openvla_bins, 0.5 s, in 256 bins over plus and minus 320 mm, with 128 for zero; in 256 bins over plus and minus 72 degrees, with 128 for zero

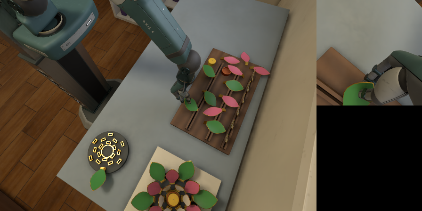R 127 -20 703, 54 60 59, -65 -15 75, 3, tips 15 38 125, 22 55 126, 4 55 125. Base. Camera 710, -4 -39 -92

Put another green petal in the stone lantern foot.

128 126 124 128 128 128 0 128 130 127 128 127 127 128 128 128 128 128 128
